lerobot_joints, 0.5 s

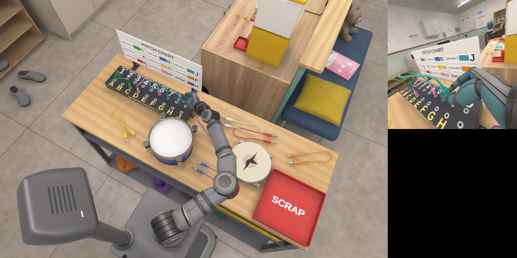R joints 36 78 81 81 -31 24 21, 597 258 181, -20 85 -49, 97 23 0, 1, tips 13 30 104, 13 49 105, 6 38 53. Torso joints 581. Base. Camera 8 -140 1259, 39 22 -89, 48 -87 0
{"j1.pos": 35.6, "j2.pos": 77.9, "j3.pos": 81.1, "j4.pos": 81.3, "j5.pos": -31.4, "j6.pos": 24.4, "j7.pos": 21.0, "grip.pos": 2, "thumb_x.pos": 12.9, "thumb_y.pos": 29.5, "thumb_z.pos": 104.0, "index_x.pos": 13.2, "index_y.pos": 49.3, "index_z.pos": 104.9, "middle_x.pos": 5.6, "middle_y.pos": 37.6, "middle_z.pos": 52.5, "t1.pos": 581.0, "forward.pos": 0.0, "left.pos": 0.0, "turn_left.pos": 0.0}

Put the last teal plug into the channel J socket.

{"j1.pos": 27.7, "j2.pos": 100.9, "j3.pos": 90.2, "j4.pos": 60.4, "j5.pos": -27.3, "j6.pos": 43.5, "j7.pos": -3.2, "grip.pos": 0, "thumb_x.pos": 15.9, "thumb_y.pos": 53.7, "thumb_z.pos": 92.8, "index_x.pos": 18.2, "index_y.pos": 25.5, "index_z.pos": 92.7, "middle_x.pos": 5.6, "middle_y.pos": 37.6, "middle_z.pos": 52.4, "t1.pos": 581.0, "forward.pos": 0.0, "left.pos": 0.0, "turn_left.pos": 0.0}
